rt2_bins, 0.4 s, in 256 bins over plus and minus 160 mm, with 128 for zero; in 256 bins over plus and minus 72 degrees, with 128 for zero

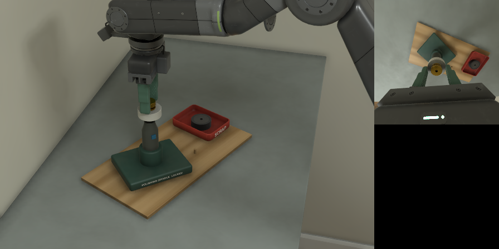R 682 -196 186, -1 0 -100, 1 -100 0, 46. Camera 356 798 828, 20 -81 -56, -97 -24 0

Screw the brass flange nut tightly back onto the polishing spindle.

0 109 134 173 123 114 134 27
